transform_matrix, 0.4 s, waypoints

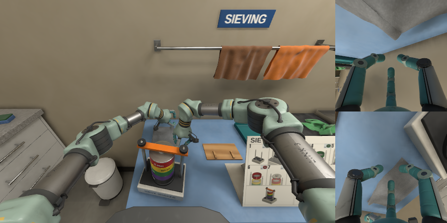R 553 -66 866, -7 11 -99, -9 99 11, 42, tips 0 -29 147, 25 14 147, -25 14 147. L 741 -31 892, 50 -51 -70, 36 86 -37, 32, tips 0 24 147, 21 -12 147, -21 -12 147. Base. Head 0 36. Camera 116 0 1421, 81 0 -59, 0 -100 0
right matrix: -0.994 -0.087 -0.073 0.553 -0.094 0.990 0.108 -0.066 0.063 0.115 -0.991 0.866; gripper: 0.042; thumb: 0.000 -0.029 0.147; index: 0.025 0.014 0.147; middle: -0.025 0.014 0.147
left matrix: -0.787 0.359 0.501 0.741 0.064 0.856 -0.512 -0.031 -0.613 -0.371 -0.697 0.892; gripper: 0.032; thumb: 0.000 0.024 0.147; index: 0.021 -0.012 0.147; middle: -0.021 -0.012 0.147
base: 0.000 0.000 0.000
head: 0.001 0.627

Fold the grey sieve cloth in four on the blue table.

right matrix: -0.996 -0.066 -0.060 0.561 -0.072 0.991 0.110 -0.076 0.052 0.114 -0.992 0.873; gripper: 0.055; thumb: 0.000 -0.037 0.147; index: 0.031 0.018 0.147; middle: -0.031 0.018 0.147
left matrix: -0.709 0.548 0.443 0.731 0.347 0.818 -0.458 0.002 -0.614 -0.171 -0.771 0.907; gripper: 0.035; thumb: 0.000 0.026 0.147; index: 0.022 -0.013 0.147; middle: -0.022 -0.013 0.147
head: 0.001 0.625
